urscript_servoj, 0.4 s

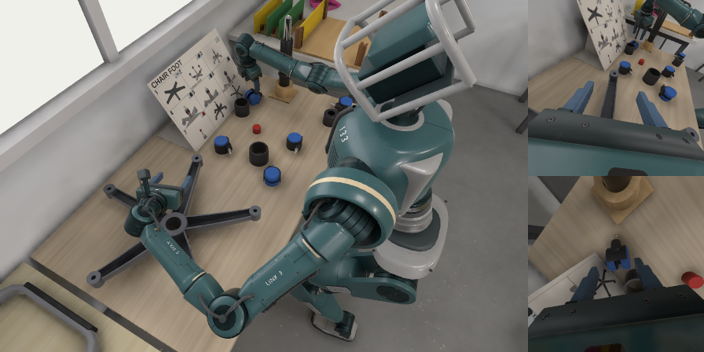R joints 60 22 -26 48 19 -102 -62, 610 -390 104, 1 -25 -97, -88 46 -13, 63. L joints 37 50 -31 87 -65 64 -65, 538 209 190, 29 -87 -40, -95 -31 0, 76. Torso joints 231. Base. Camera 39 607 955, 28 -54 -79, -89 -46 0
servoj([1.0535, 0.3916, -0.4456, 0.8334, 0.3357, -1.7787, -1.0864]) # right
rq_move(108) # right
servoj([0.6480, 0.8709, -0.5369, 1.5097, -1.1315, 1.1086, -1.1283]) # left
rq_move(79) # left
set_torso([0.231])
set_base([0.000, 0.000, 0.0000])

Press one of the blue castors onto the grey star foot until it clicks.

servoj([1.0397, 0.3877, -0.4464, 0.8296, 0.3331, -1.7604, -1.0797]) # right
